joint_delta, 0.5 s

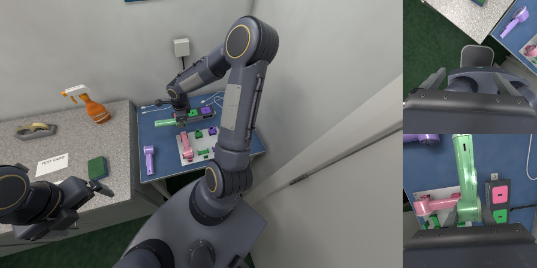R joints 27 24 16 112 -38 42 -42, 423 -306 118, 8 2 -100, 83 -55 6, 45. L joints -35 -6 4 121 -16 78 45, 252 124 308, 0 0 -100, 2 -100 0, 110. Torso joints 537. Base. Head -45 58. Camera 21 -50 737, 38 -38 -85, -71 -71 0

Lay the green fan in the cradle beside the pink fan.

R452403403637536447881490 L500500500500500500500500 B500500500 E501500
